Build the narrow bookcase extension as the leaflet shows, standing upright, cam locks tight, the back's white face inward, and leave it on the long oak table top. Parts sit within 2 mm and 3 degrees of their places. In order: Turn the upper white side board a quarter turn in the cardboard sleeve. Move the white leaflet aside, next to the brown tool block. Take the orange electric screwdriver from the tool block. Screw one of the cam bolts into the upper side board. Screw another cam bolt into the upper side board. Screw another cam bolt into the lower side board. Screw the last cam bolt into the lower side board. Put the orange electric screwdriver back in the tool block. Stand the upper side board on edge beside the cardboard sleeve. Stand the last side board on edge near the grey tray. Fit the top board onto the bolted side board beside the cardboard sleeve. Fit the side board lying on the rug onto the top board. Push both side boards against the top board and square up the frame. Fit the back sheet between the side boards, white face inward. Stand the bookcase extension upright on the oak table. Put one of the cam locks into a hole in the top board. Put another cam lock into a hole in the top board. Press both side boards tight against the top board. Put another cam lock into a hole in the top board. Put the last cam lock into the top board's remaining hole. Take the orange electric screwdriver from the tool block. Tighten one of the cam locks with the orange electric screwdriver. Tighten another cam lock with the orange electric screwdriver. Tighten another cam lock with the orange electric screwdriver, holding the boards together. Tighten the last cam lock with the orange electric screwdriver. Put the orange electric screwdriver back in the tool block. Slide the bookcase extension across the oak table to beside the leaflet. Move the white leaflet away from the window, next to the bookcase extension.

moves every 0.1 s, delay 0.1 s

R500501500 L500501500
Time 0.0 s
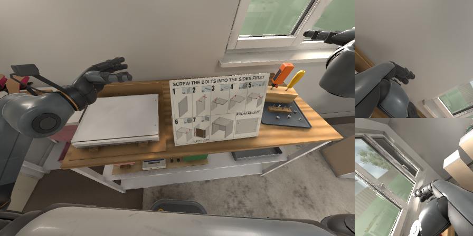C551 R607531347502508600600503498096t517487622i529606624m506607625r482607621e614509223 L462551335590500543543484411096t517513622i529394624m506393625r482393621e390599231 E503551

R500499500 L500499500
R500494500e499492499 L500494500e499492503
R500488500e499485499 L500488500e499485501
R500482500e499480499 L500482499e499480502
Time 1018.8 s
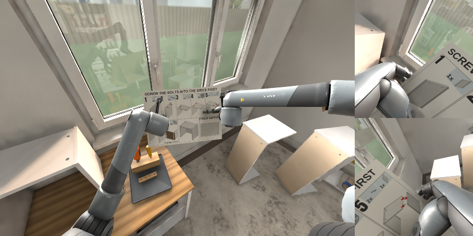C539 R553604390452553570588522543096t517489622i528600625m506605625r482605621e605530293 L470604378525553581596479484096t517512622i529399625m506395624r482395621e442619266 E491539

B499500495
B500500497
hold
B500500497
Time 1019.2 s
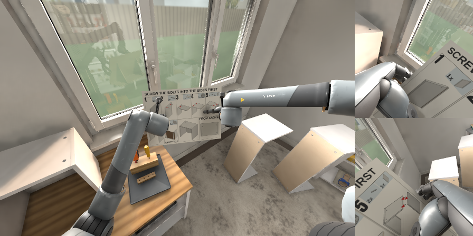C539 R553604390452553570588522543096t517489622i528600625m506605625r482605621e605530293 L470604378525553581596479484096t517512622i529399625m506395624r482395621e443619267 E491539

B500500495
B500500492
B499500489
B499500486
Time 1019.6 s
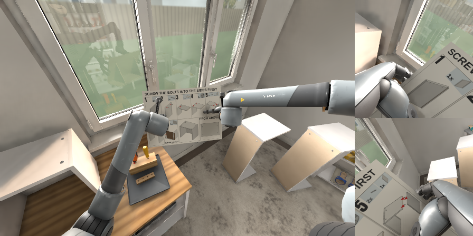C539 R553604390452553570588522543096t517489622i528600625m506605625r482605621e605530292 L470604378525554581596479484096t517512622i529399625m506395624r482395621e443619266 E491539

B499500485
B499500484
B499500484
B500500484
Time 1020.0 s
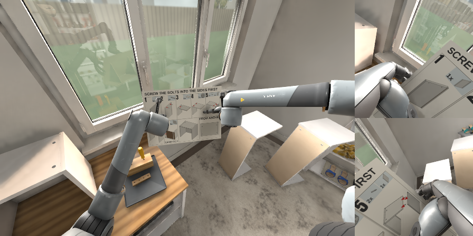C539 R553604390452553570588522543096t517489622i528600625m506605625r482605621e605530293 L470604378525553581596479484096t517512622i529399625m506395624r482395621e442619266 E491539

B500500484
B499500484
B499500485
B499500487
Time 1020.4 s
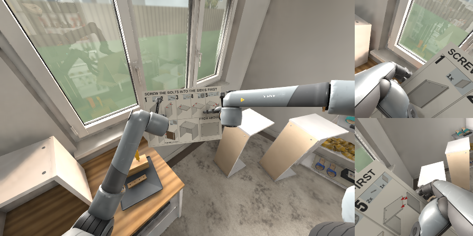C539 R553604390452553570588522543096t517489622i528600625m506605625r482605621e605530293 L470604378525554581596479484096t517512622i529399625m506395624r482395621e442619266 E491539

B499500489
B499500491
B500500494
B500500497
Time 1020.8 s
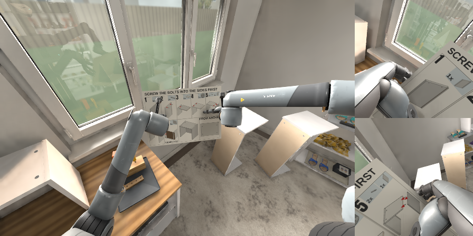C539 R553604390452553570588522543096t517489622i528600625m506605625r482605621e605530293 L470604378525553581596479484096t517512622i529399625m506395624r482395621e442619266 E491539

hold
B500500498
B500500496
B500500492
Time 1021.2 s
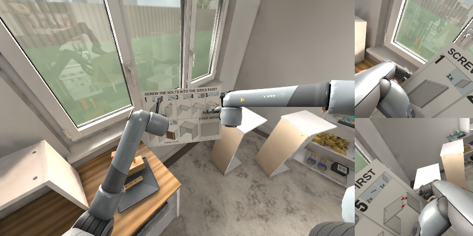C539 R553604390452553570588522543096t517489622i528600625m506605625r482605621e605530292 L470604378525553581596479484096t517512622i529399625m506395624r482395621e443619266 E491539

B500500489
B499500487
B499500486
B499500485
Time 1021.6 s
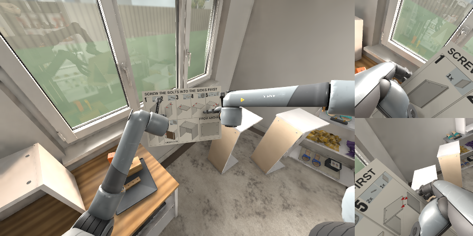C539 R553604390452553570588522543096t517489622i528600625m506605625r482605621e605530293 L470604378525554581596479484096t517512622i529399625m506395624r482395621e442619266 E491539

B499500484
B499500483
B499500483
B499500484
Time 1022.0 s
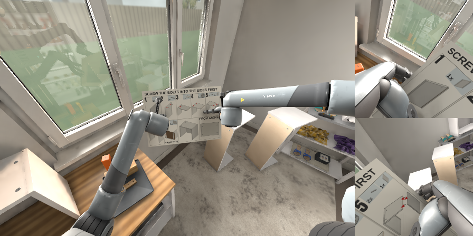C539 R553604390452553570588522543096t517489622i528600625m506605625r482605621e605530293 L470604378525553581596479484096t517512622i529399625m506395624r482395621e442619266 E491539

B500500485
B500500487
B499500489
B499500491
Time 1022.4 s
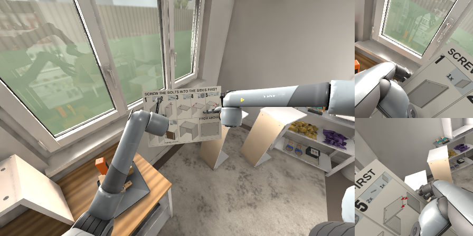C539 R553604390452553570588522543096t517489622i528600625m506605625r482605621e605530293 L470604378525554581596479484096t517512622i529399625m506395624r482395621e442619266 E491539

B500500493
B500500495
hold
B500500498
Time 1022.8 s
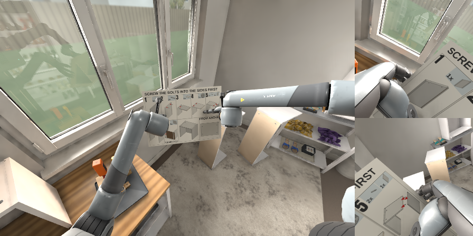C539 R553604390452553570588522543096t517489622i528600625m506605625r482605621e605530292 L470604378525553581596479484096t517512622i529399625m506395624r482395621e442619267 E491539

B500500497
B500500494
B499500490
B499500487
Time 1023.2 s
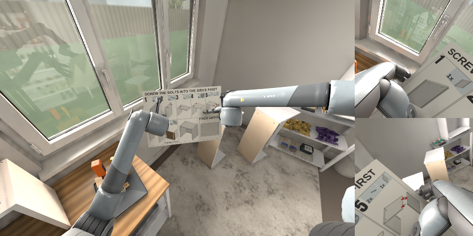C539 R553604390452553570588522543096t517489622i528600625m506605625r482605621e605530293 L470604378525553581596479484096t517512622i529399625m506395624r482395621e443619266 E491539

B499500486
B500500485
B499500484
B499500484
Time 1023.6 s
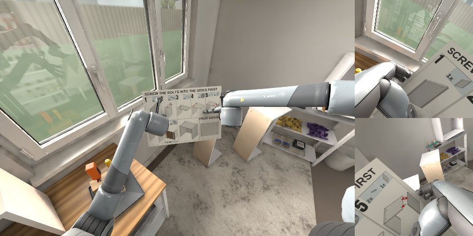C539 R553604390452553570588522543096t517489622i528600625m506605625r482605621e605530293 L470604378525553581596479484096t517512622i529399625m506395624r482395621e442619266 E491539

B499500484
B500500484
B499500484
B499500486
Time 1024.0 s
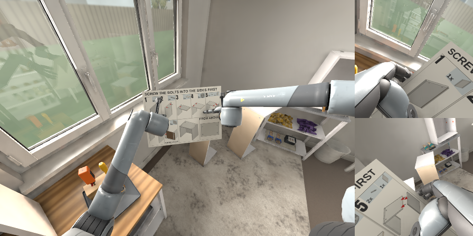C539 R553604390452553570588522543096t517489622i528600625m506605625r482605621e605530293 L470604378525553581596479484096t517512622i529399625m506395624r482395621e442619266 E491539

B499500488
B500500490
B500500492
B500500495
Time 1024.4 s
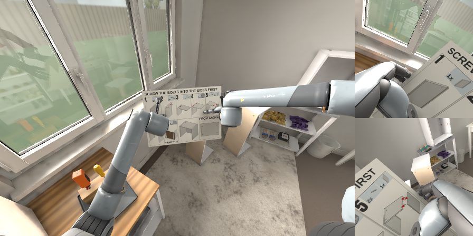C539 R553604390452553570588522543096t517489622i528600625m506605625r482605621e605530293 L470604378525553581596479484096t517512622i529399625m506395624r482395621e442619266 E491539

hold
B500500499
B500500497
B499500494
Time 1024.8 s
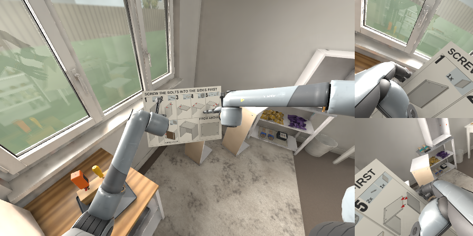C539 R553604390452553570588522543096t517489622i528600625m506605625r482605621e605530292 L470604378525554581596479484096t517512622i529399625m506395624r482395621e443619266 E491539

B499500491
B500500489
B500500487
B499500485
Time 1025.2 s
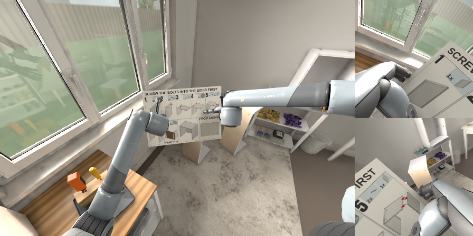C539 R553604390452553570588522543096t517489622i528600625m506605625r482605621e605530293 L470604378525553581596479484096t517512622i529399625m506395624r482395621e442619266 E491539

B499500484
B499500484
B499500483
B499500483
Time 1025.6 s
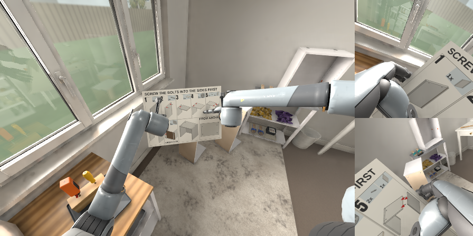C539 R553604390452553570588522543096t517489622i528600625m506605625r482605621e605530293 L470604378525553581596479484096t517512622i529399625m506395624r482395621e442619266 E491539

B499500484
B499500486
B500500487
B500500489
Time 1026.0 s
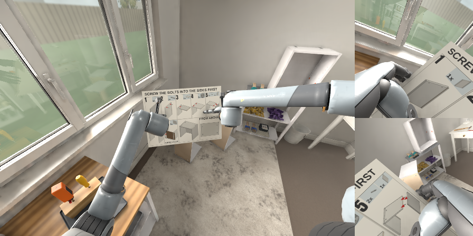C539 R553604390452553570588522543096t517489622i528600625m506605625r482605621e605530293 L470604378525553581596479484096t517512622i529399625m506395624r482395621e442619266 E491539

B500500491
B499500493
hold
B500500498
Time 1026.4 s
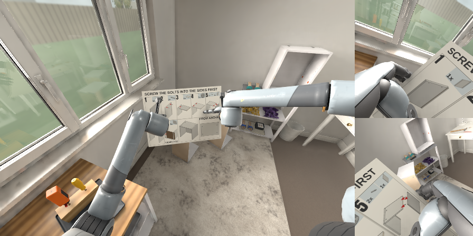C539 R553604390452553570588522543096t517489622i528600625m506605625r482605621e605530292 L470604378525554581596479484096t517512622i529399625m506395624r482395621e443619266 E491539

B500500498
B500500494
B500500490
B499500486
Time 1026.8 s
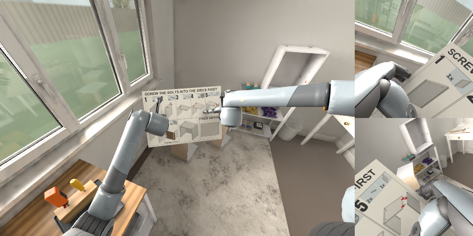C539 R553604390452553570588522543096t517489622i528600625m506605625r482605621e605530293 L470604378525553581596479484096t517512622i529399625m506395624r482395621e443619266 E491539

B499500485
B499500484
B499500485
B499500487
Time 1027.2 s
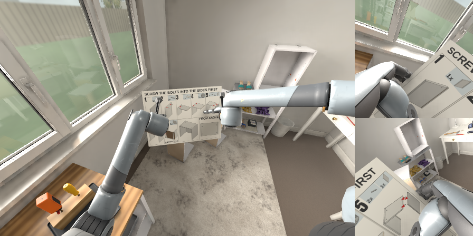C539 R553604390452553570588522543096t517489622i528600625m506605625r482605621e605530293 L470604378525553581596479484096t517512622i529399625m506395624r482395621e442619266 E491539

B500500491
B500500494
hold
B494500500
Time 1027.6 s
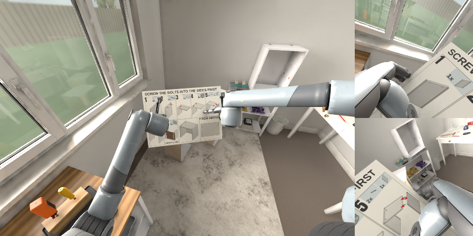C539 R553604390452553570588522543096t517489622i528600625m506605625r482605621e605530292 L470604378525554581596479484096t517512622i529399625m506395624r482395621e443619266 E491539

B486500501
B476500502
B467500502
B458500502
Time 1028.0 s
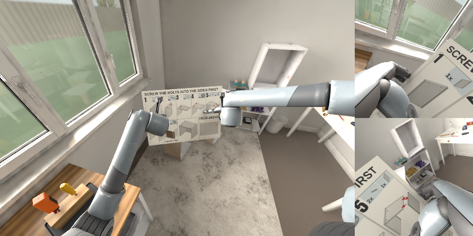C540 R553604390452553570588522543096t517489622i528600625m506605625r482605621e605530292 L470605377525554580596479484096t517512622i529399625m506395624r482395621e443618267 E491539

B451500502
B445500503
B440500503
B436500503
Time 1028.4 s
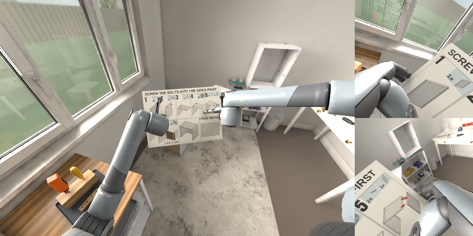C539 R553604390452553570588522543096t517489622i528600625m506605625r482605621e605530295 L470605378525554581596479484096t517512622i529399625m506395624r482395621e442618270 E491539

B433500503
B432500503
B432500503
B433500503
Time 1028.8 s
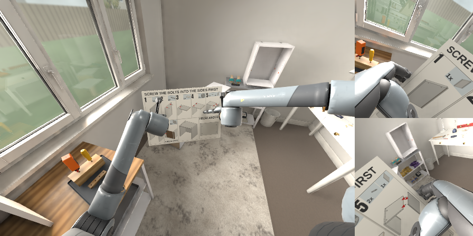C539 R553604390452553570588522543096t517489622i528600625m506605625r482605621e605530296 L470604378525553581596479484096t517512622i529399625m506395624r482395621e442619270 E491539

B435500503
B439500503
B445500502
B451500502
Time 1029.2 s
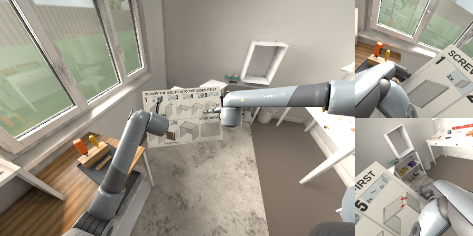C539 R553604390452553570588522543096t517489622i528600625m506605625r482605621e605530296 L470604378525553581596479484096t517512622i529399625m506395624r482395621e442619270 E491539

B459500501
B467500501
B475500501
B484500501
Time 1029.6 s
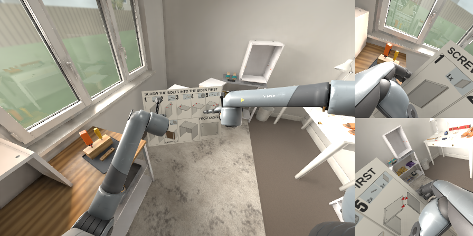C539 R553604390452552570588522543096t517489622i528600625m506605625r482605621e605530295 L470604378525553581596479484096t517512622i529399625m506395624r482395621e442619269 E491539

hold
B499500501
B500500503
B500500506
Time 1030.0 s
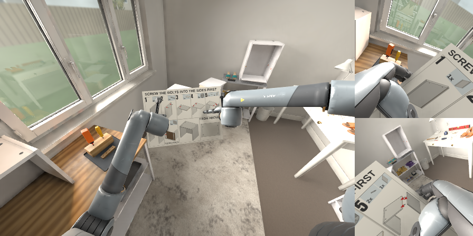C539 R553604390452553570588522543096t517489622i528600625m506605625r482605621e606530292 L470604378525553581596479484096t517512622i529399625m506395624r482395621e443619267 E491539

B500500509
B500500512
B500500514
B500500515
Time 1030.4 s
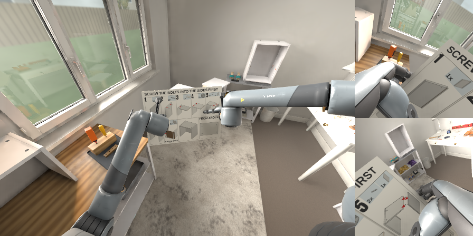C539 R553604390452553570588522543096t517489622i528600625m506605625r482605621e606530292 L470604378525553581596479484096t517512622i529399625m506395624r482395621e443619267 E491539

B500500516
B500500517
B499500517
B499500516
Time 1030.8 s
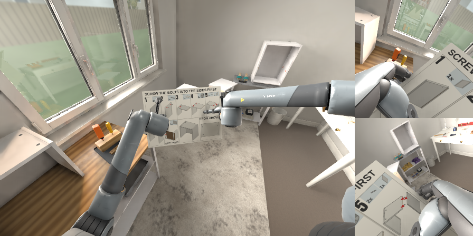C539 R553604390452553570588522543096t517489622i528600625m506605625r482605621e606530291 L470604377525554581596479484096t517512622i529399625m506395624r482395621e443618267 E491539

B500500515
B500500514
B500500512
B500500510
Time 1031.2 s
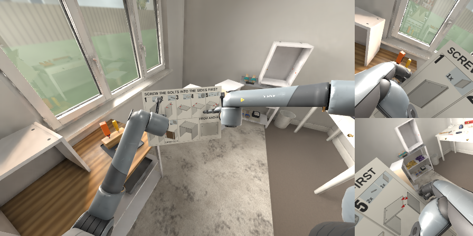C539 R553604390452553570588522543096t517489622i528600625m506605625r482605621e606530292 L470604378525553581596479484096t517512622i529399625m506395624r482395621e443619267 E491539

B500500508
B499500505
hold
B500500501
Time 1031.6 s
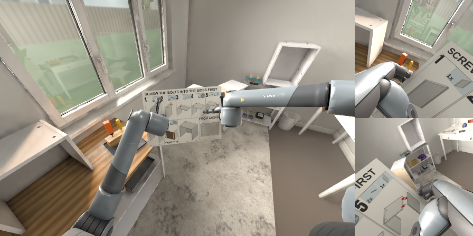C539 R553604390452553570588522543096t517489622i528600625m506605625r482605621e606530292 L470604378525554581596479484096t517512622i529399625m506395624r482395621e443619267 E491539

B500500503
B500500506
B500500509
B500500511
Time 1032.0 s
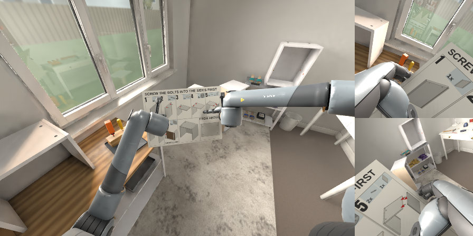C539 R553604390452553570588522543096t517489622i528600625m506605625r482605621e605530292 L470604378525554581596479484096t517512622i529399625m506395624r482395621e443619267 E491539

B500500513
B500500515
B500500516
B499500517
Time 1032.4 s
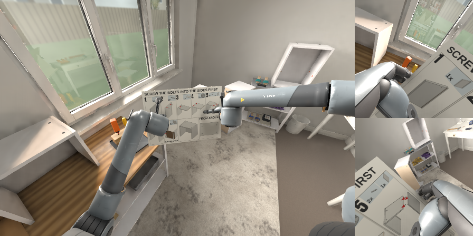C539 R553604390452553570588522543096t517489622i528600625m506605625r482605621e606530292 L470604378525553581596479484096t517512622i529399625m506395624r482395621e443619267 E491539

B499500517
B500500516
B500500515
B500500514
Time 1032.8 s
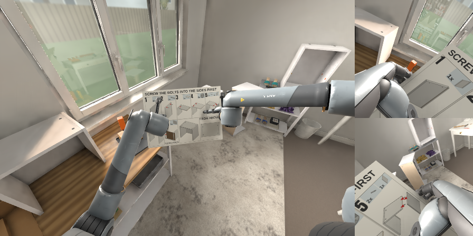C539 R553604390452553570588522543096t517489622i528600625m506605625r482605621e606530292 L470604378525553581596479484096t517512622i529399625m506395624r482395621e443619267 E491539

B500500513
B500500511
B499500509
B499500506
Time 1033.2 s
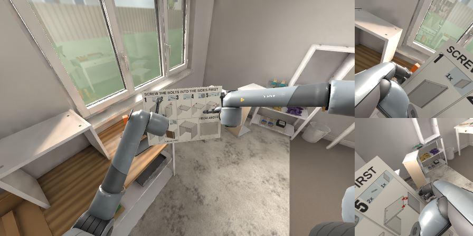C539 R553604390452553570588522543096t517489622i528600625m506605625r482605621e606530292 L470604378525554581596479484096t517512622i529399625m506395624r482395621e443619267 E491539

hold
B500500501
B500500502
B500500505
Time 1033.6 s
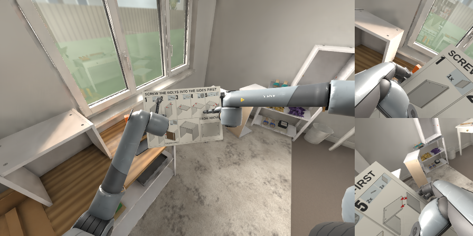C539 R553604390452553570588522543096t517489622i528600625m506605625r482605621e605530292 L470604378525553581596479484096t517512622i529399625m506395624r482395621e443619267 E491539

B500500508
B500500511
B500500513
B500500514
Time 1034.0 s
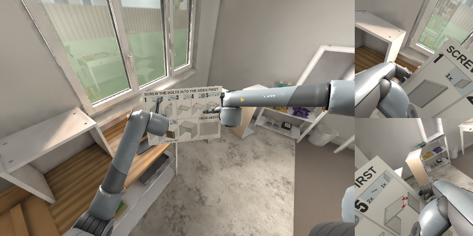C539 R553604390452553570588522543096t517489622i528600625m506605625r482605621e606530292 L470604378525554581596479484096t517512622i529399625m506395624r482395621e443619267 E491539

B500500515
B500500516
B500500517
B499500517
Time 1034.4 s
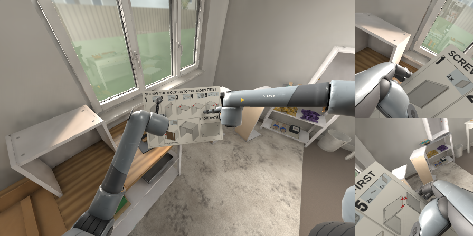C539 R553604390452553570588522543096t517489622i528600625m506605625r482605621e606530292 L470604378525554581596479484096t517512622i529399625m506395624r482395621e443619267 E491539

B499500516
B500500515
B500500513
B500500511
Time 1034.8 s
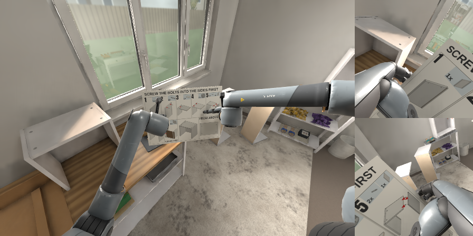C539 R553604390452553570588522543096t517489622i528600625m506605625r482605621e606530292 L470604378525553581596479484096t517512622i529399625m506395624r482395621e443619267 E491539

B500500509
B500500507
B500500504
hold
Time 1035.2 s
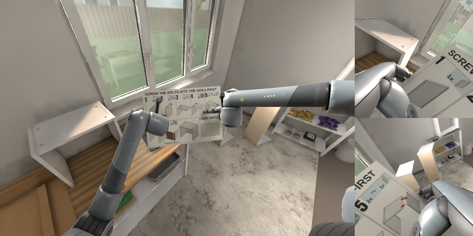C539 R553604390452553570588522543096t517489622i528600625m506605625r482605621e606530292 L470604378525554581596479484096t517512622i529399625m506395624r482395621e443619267 E491539

B500500502
B499500504
B499500507
B500500510
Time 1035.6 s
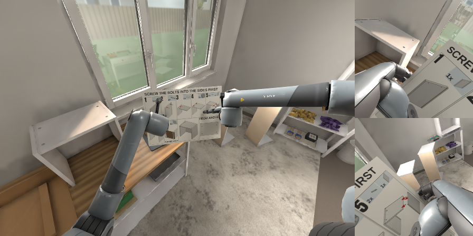C539 R553604390452553570588522543096t517489622i528600625m506605625r482605621e605530292 L470604378525554581596479484096t517512622i529399625m506395624r482395621e443619267 E491539

B500500512
B500500514
B500500515
B500500516
